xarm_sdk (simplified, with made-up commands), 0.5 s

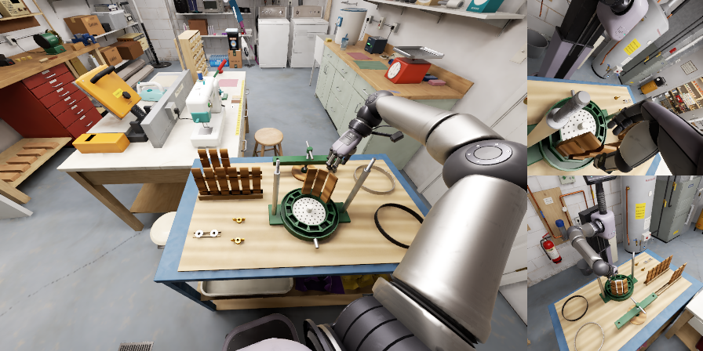R 456 -363 1098, 2 -2 -100, -27 96 -3, 37, tips 8 7 104, 18 56 105, 3 57 106, -8 34 56. Base. Head -16 47. Camera 127 -24 1500, 65 -18 -73, -27 -96 0
arm.set_servo_cartesian([455.7, -363.4, 1097.6, -178.3, 0.9, -164.2])
arm.set_gripper_position(391)
arm.move_thumb(8.2, 6.9, 104.4)
arm.move_index(17.8, 56.4, 105.3)
arm.move_middle(2.8, 56.6, 105.5)
arm.move_ring(-8.4, 33.8, 55.6)
base.move(0.0, 0.0, 0.0)
head.move(-15.8, 47.2)

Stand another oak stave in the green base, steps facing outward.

arm.set_servo_cartesian([455.7, -363.4, 1111.8, -178.4, 0.8, -164.2])
arm.move_thumb(8.1, 6.8, 104.7)
arm.move_middle(2.9, 56.1, 105.9)
arm.move_ring(-8.4, 33.8, 55.3)
base.move(0.0, 0.3, 0.0)
